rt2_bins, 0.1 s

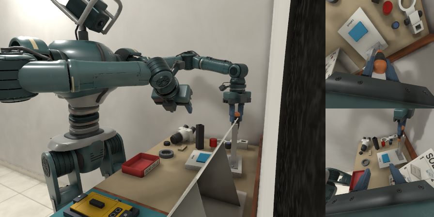R 438 89 294, -19 79 -59, 97 24 1, 54. L 528 400 209, 0 0 -100, 57 82 0, 29. Base. Camera 793 -459 418, -61 77 -18, 79 62 -2

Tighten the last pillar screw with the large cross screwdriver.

0 128 128 128 128 128 128 129 128 127 127 128 128 128 252 128 128 128
